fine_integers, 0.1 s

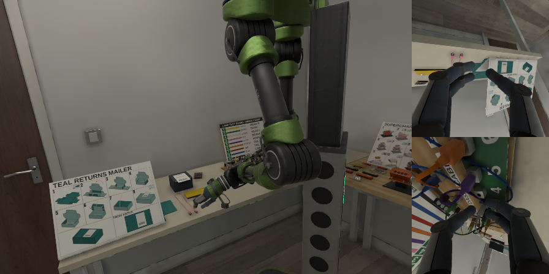R 365 -548 45, 58 15 -80, -69 61 -39, 16, tips 0 -17 145, 12 16 147, -12 16 147. L 322 232 123, 69 6 -72, 17 96 24, 19, tips 0 18 145, 12 -17 146, -12 -17 146. Base. Camera -185 863 604, 56 -80 -23, -83 -56 -9
36503,-54844,4511,-11565,22250,-1883,1558,0,-1671,14546,1152,1639,14666,-1151,1555,14700,32177,23185,12294,3168,23629,2111,1850,0,1831,14493,1151,-1737,14601,-1152,-1722,14626,0,0,0

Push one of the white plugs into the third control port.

36482,-54811,4443,-11559,22252,-1874,1797,0,-1771,14546,1152,1586,14662,-1151,1655,14700,32185,23174,12279,3168,23635,2106,1065,0,1231,14293,1152,-1237,14501,-1152,-1222,14526,2,4,-1
